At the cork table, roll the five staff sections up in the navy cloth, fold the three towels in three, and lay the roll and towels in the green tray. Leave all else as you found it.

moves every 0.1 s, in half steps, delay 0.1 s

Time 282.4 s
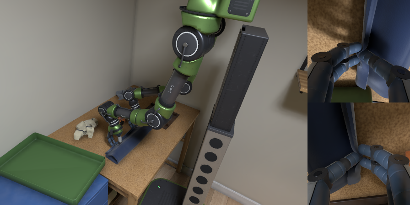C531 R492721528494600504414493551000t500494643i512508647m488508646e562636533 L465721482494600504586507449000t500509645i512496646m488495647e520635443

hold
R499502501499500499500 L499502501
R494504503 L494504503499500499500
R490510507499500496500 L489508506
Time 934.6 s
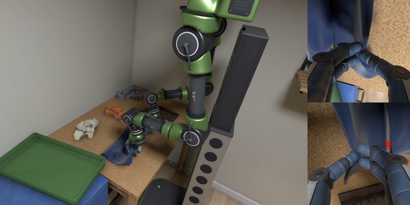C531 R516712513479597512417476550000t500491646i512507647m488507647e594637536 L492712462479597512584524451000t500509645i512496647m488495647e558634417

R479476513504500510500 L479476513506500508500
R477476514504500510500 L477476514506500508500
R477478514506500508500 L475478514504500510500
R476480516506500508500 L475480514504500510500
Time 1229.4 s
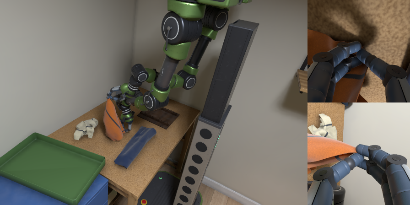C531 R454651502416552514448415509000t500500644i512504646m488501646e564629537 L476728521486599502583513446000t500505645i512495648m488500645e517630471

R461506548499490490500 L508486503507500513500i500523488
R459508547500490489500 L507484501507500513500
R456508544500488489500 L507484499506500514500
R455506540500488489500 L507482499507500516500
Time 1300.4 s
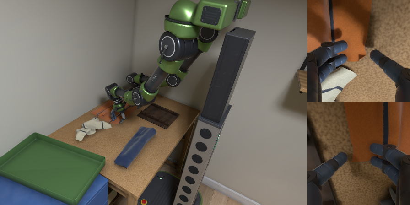C531 R491726598494600503415493551034t500474646i512525647m488525647e553642567 L462726546494600504585507448035t500526646i512475647m488475647e501638490

R500514500 L501514499496500493500
R501508499497500494500 L501508499497500494500
hold
R503504497
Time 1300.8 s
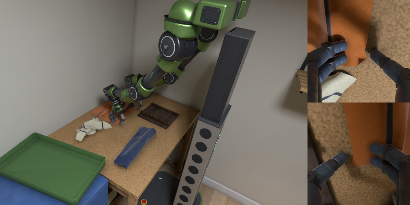C531 R491729598499600500414499552034t500474646i512525647m488525646e547639570 L461729546499600500586501448035t500526646i512475647m488475647e496634495

Li500501500m500501500
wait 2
Rt500505500i500495500m500496500 Lt500495500i500505500m500505500
hold
Rt500506500 Lt500495500i500505500
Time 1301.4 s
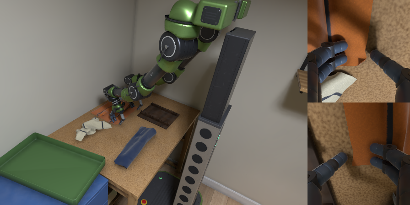C531 R491729598500600500414500552032t500474646i512524647m488525646e547638571 L461729546499600500586501448031t500524646i512476647m488476647e496633496

Rt500506499i500495500m500496500 L504504496t500495500i500505500m500505500
Rt500506499i500495500m500496500 Lt500495500i500505500m500505500
Rt500506499i500495500m500496500 Lt500495500i500505500m500505500
Rt500505500i500495500m500496500 Lt500495500i500506500m500505500
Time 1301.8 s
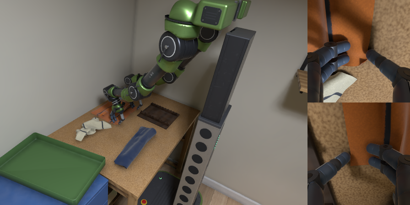C531 R491729598500600500414500552024t500479645i512519646m488522646e546638571 L461729546499600500586501448023t500519646i512479647m488479647e496633496

Rt500504500i500495500m500496500 Lt500495500m500505500
Rt500504500i500495500m500496500 Lt500495500i500506500m500506500
Rt500504500i500495500m500496500 Lt500495500i500506500m500506500
Rt500504500i500495500m500496500 Lt500494500i500506500m500506500
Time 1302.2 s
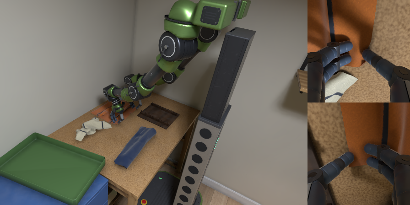C531 R491729599499600500414499552015t500485645i512516647m488519646e547638571 L461729546499600500586501449014t500513646i512483647m488482647e496634496

Rt500504500i500500499m500496500 Lt500494500i500507500m500506500
Rt500504500m500496500 Lt500494499i500507499m500502499
Rt500504500m500496500 Lt500494500i500507499
Rt500504500i500501500m500500501 Lt500495500i500507499m500501499
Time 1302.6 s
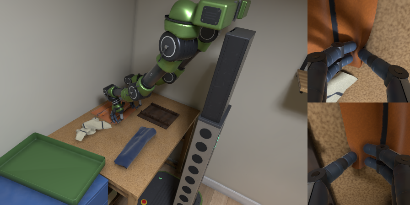C531 R491729598499600500414499552009t500489645i512515646m488516646e547638571 L461729546499600500586501448003t500507646i512489647m488484648e496634496

Rt500505500 Lt500497499i500505499m500504499
Rt500505500 Lt500489494i500512495m500511496
Rt500505500 Lt500482488i500519491m500518493
Rt500501500m500499500 Lt500480487i500521490m500518492
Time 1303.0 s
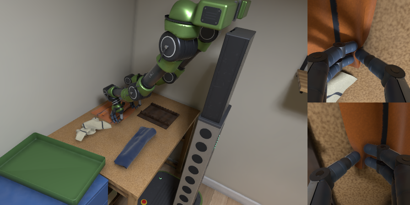C531 R491729598499600500414499552004t500495645i512516646m488516647e547638570 L461729546499600500586501449000t500502645i512490647m488487646e496634496

Rt500508495i500493498m500492497
Rt500516490i500486495m500485494
Rt500520487i500482493m500481492
Ri500484494m500483494
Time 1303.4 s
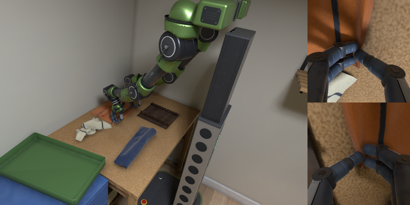C531 R491729598500600500414499552000t500499644i512514645m488514645e547638570 L461729546499600500586501448000t500501644i512491647m488489645e496633496

Rt500518489m500483494
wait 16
R501498499 L503498497
R499492501501500501500 L501494499
R494482503506500511500 L494482503
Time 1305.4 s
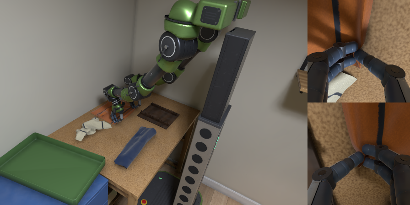C531 R491729598500600500414500552000t500499643i512513645m488512645e546638571 L461729546500600500586500448000t500501644i512491647m488489645e496634496

R492472506511500520500 L489470506
R489464506513500524500 L483462509
R487460507511500523500 L484462507
R489468506509500517500 L487468507
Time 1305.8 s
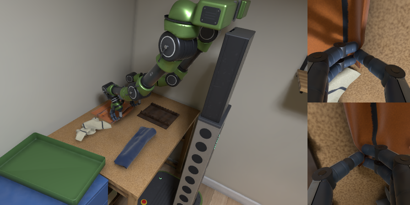C531 R489724600489599506415488551000t500499643i512513645m488512645e553642567 L459724547500600500586500448000t500501644i512491647m488489645e495633496

R490478504506502511500 L492478503
L496488501
hold
hold
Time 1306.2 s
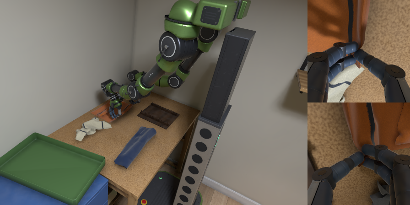C531 R487721601483598509416481551000t500499643i512513645m488512645e557643565 L457721548500600500586500448000t500501644i512491647m488489645e495633496

hold
hold
R501494499503500503500 L500496500506500506500
R500488500503500506500 L497490500510498510500
R496480501506498508500 L493480501514498517500
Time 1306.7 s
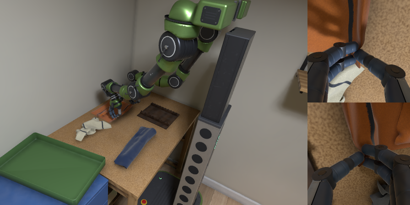C531 R487720601482598510417480551000t500499643i512513645m488512645e558644565 L457720549498600501586502448000t500501644i512491647m488489645e496635494

R493472504507498510500 L490470504514498520500
R487466507509500511500 L483464509513500521500
R482462510509500511500 L479462513510502521500
R477464511507500510500 L473466516510502521500
